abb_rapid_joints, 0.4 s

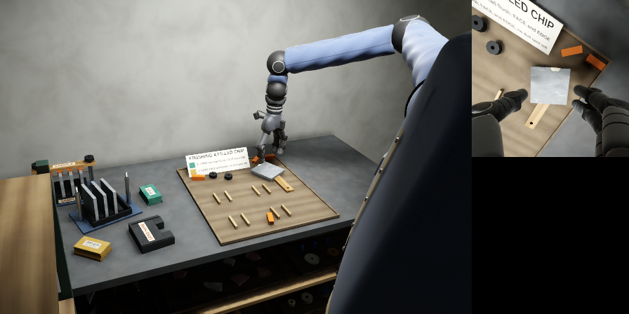R joints 106 76 -125 97 -71 2 -152, 634 -683 947, 0 1 -100, -15 -99 -1, 84, tips 0 -54 177, 15 53 178, -15 52 179. Torso joints 817. Camera 97 611 1654, 41 -78 -46, -87 -49 5
MoveAbsJ [106.3,75.8,-124.6,96.5,-70.7,1.6,-151.7], vmax, fine, tool0;
g_MoveTo 83.5;
Set_thumb [0.0,-53.5,176.6];
Set_index [15.2,52.6,178.1];
Set_middle [-15.2,52.5,178.5];
Set_torso [816.6];

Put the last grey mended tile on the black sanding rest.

MoveAbsJ [103.8,74.9,-124.8,95.6,-68.5,1.4,-151.1], vmax, fine, tool0;
g_MoveTo 83.7;
Set_thumb [0.0,-53.5,176.5];
Set_index [15.2,52.8,178.1];
Set_middle [-15.2,52.7,178.5];
